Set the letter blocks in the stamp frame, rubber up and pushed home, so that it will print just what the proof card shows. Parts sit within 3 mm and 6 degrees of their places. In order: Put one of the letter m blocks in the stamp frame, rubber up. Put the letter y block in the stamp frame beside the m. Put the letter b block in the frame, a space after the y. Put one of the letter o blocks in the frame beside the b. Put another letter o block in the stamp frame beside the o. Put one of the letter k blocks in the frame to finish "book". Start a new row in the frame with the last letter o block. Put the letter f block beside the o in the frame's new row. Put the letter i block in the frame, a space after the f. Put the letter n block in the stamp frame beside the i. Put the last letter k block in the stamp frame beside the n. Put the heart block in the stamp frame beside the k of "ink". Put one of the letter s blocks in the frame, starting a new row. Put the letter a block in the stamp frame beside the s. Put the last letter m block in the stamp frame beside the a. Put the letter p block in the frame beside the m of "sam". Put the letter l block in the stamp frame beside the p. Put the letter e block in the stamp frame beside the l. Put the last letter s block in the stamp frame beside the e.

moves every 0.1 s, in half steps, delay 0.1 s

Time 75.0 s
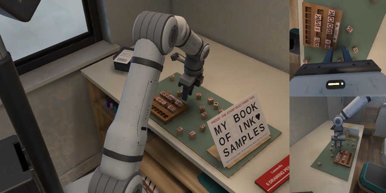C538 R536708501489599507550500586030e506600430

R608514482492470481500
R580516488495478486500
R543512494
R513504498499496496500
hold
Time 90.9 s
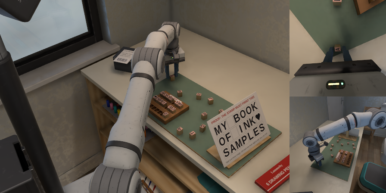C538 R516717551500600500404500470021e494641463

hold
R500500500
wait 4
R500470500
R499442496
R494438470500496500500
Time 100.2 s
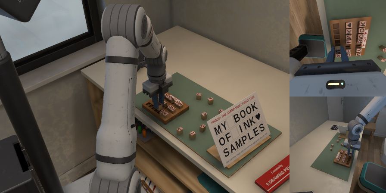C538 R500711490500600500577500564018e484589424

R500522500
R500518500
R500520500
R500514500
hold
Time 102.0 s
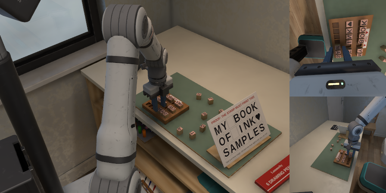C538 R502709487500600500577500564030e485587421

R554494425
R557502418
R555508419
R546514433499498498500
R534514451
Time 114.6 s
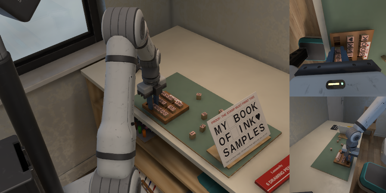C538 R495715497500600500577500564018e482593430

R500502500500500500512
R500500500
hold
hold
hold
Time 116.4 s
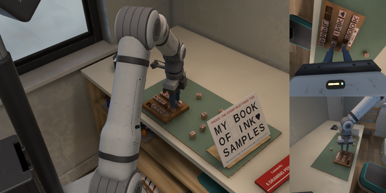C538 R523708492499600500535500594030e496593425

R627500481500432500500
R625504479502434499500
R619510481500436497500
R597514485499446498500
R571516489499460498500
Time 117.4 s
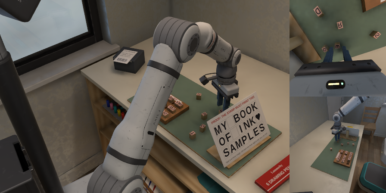C538 R562711486499600500463500593030e514601426

R500514500
R502528499
R502530499
R502522499502500499470
R499512498
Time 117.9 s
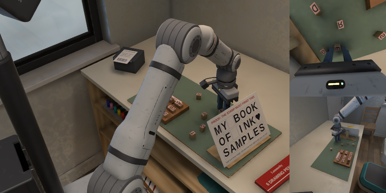C538 R562717486500600500463500593030e516603428

R499506498
hold
hold
hold
hold
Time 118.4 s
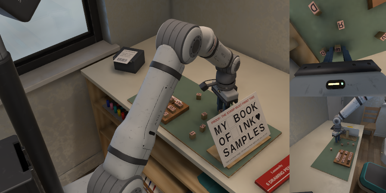C538 R562717486500600501463499593020e516604428

hold
hold
R500468500
R494440502500496500500
R469438508500476500500
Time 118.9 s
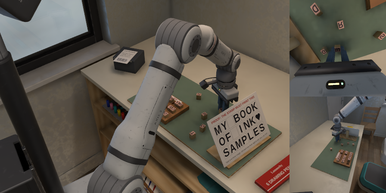C538 R561710486500600501460499592018e514601426

R434460515499450498500
R400480522499424498500
R379490523500408500500
R370496524498402501500
R369498527498400501500
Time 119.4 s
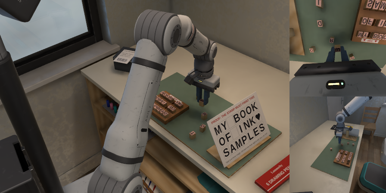C538 R533706492501600500408501539018e500594425

R369500527500398503500
R368500525501398502500
R368502525501400502500
R374502526500404500500
R397504521500420500500
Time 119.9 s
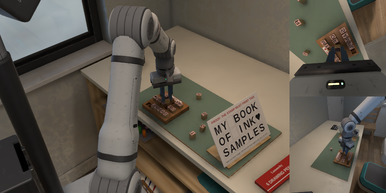C538 R502706498501600500409501459018e484591427

R424504515500442503500
R460504506500468503500
hold
R500500500
hold
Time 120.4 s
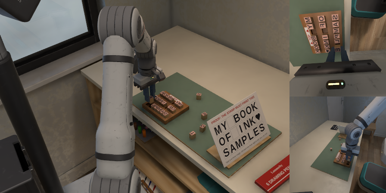C538 R492707500500600500424500435018e480592428

R500502500
R500516500
R501530502500502500500
R501530502
R500522500
R499518498
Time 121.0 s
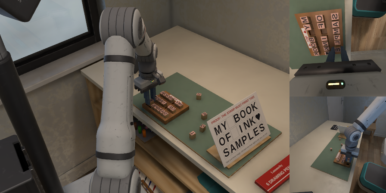C538 R492712501500600500423499436018e481594431

R500520500
R500516500
hold
hold
R500502500500500500512
R500500500
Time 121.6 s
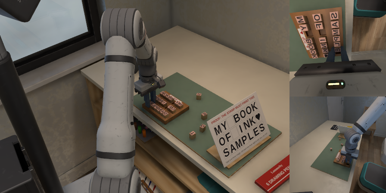C538 R492715500500600500423500436018e481595433

hold
hold
R500498500
hold
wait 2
R500480500
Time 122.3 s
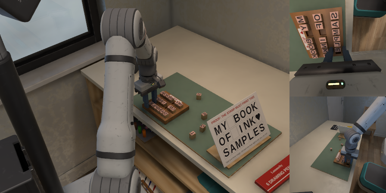C538 R492715501500600500423500436030e481595432

R506464501500502500500
R529464506500516500500
R558480515500532500500
R588492523500548500500
R606498528500558500500
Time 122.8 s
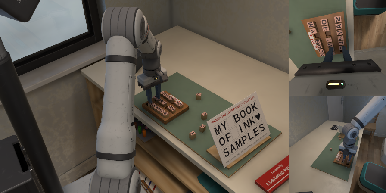C538 R503708503500600500411500454030e485595431

R616500528500564500500
R617502530500564500500
R615504531499564498500
R611508529499562498500
R592514523502550499500
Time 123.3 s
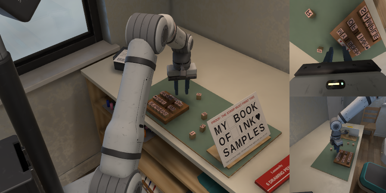C538 R530709510499600499400499505030e501605438

R566516517502536499500
R533510508502520499500
hold
hold
hold
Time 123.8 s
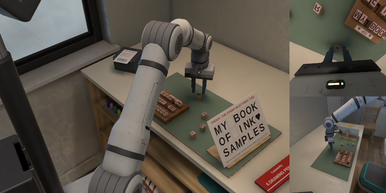C538 R542711513500600500404499527030e505609440

hold
hold
R503514500
R503528500
R503530500
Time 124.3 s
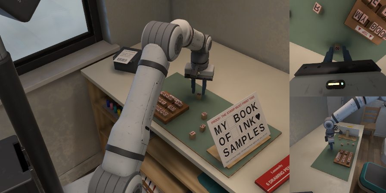C538 R542715513500600500404500527030e506610441

R502522499500502500470
R500512500
R500506500
hold
hold
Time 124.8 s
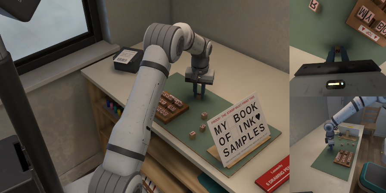C538 R543717513500600500404500528018e507612442

hold
hold
R500470500
R497442500500504500500
R479438495500522500500
R457460491500546500500
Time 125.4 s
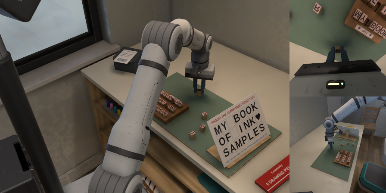C538 R540707512500600501408500538018e504608439

R436480489497572500500
R425490487498588501500
R418496485500594500500
R415498484500596500500
R415498484500598500500
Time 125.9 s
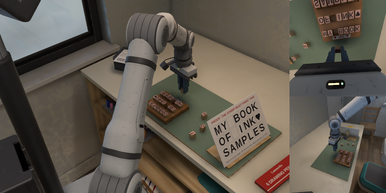C538 R521706509501600500456500590018e494600435

R418500485501598502500
R418500485501598502500
R418498485501596502500
R416500486498596501500
R421502485498594501500
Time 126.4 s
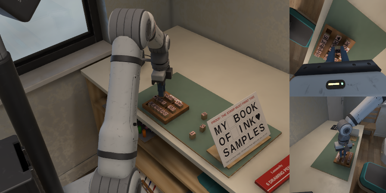C538 R497706505500600500550500587018e484594431

R435506488500578500500
R451504490500556500500
R475502496501530502500
R492502499
R500500500500502500500
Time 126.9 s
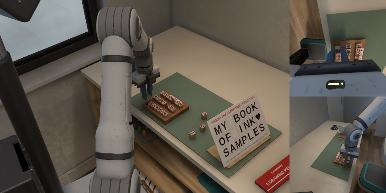C538 R489707504500600500576500565018e479593430

hold
hold
R502516499
R500530497
R500530497
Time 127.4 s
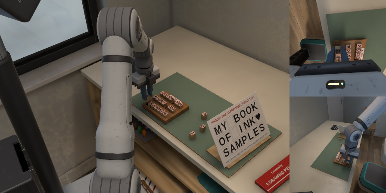C538 R489710504500600500576500565018e479594432

R500520500
R500518500
R500520500
R500514500
hold
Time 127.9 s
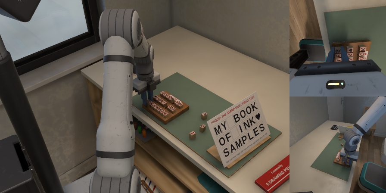C538 R489714504500600500576500565018e479596434

hold
R500502500500502500512
R500500500
hold
hold
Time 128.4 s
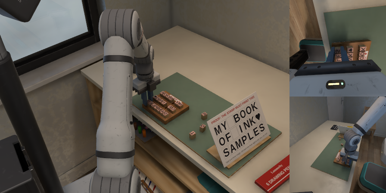C538 R489714504500600500577500564027e479596434

hold
hold
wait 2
R500478500
R502454499
R506436498
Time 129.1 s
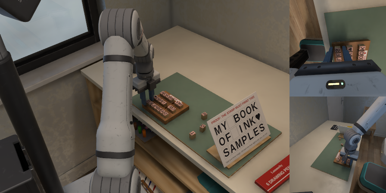C538 R489710504500600500577499564030e479594432

R515428494498500501540
R534414486
R556402475500500500500
R577406467
R587424463
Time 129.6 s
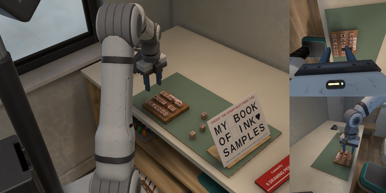C538 R500687498500600501577500564056e482586419

R579452466
R562476473
R534492486
hold
hold
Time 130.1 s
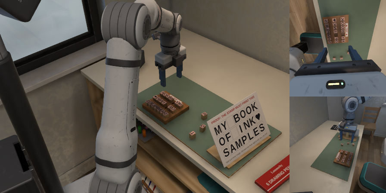C538 R513681493500600500577500564070e486584413

hold
hold
hold
hold
hold
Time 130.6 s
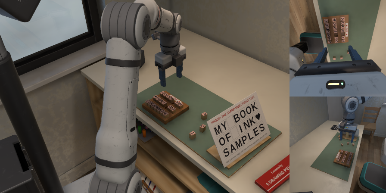C538 R513681493500600500577500564070e486584413

hold
hold
hold
hold
hold
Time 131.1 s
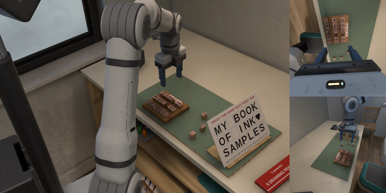C538 R513681493500600500577500564070e486584413

done
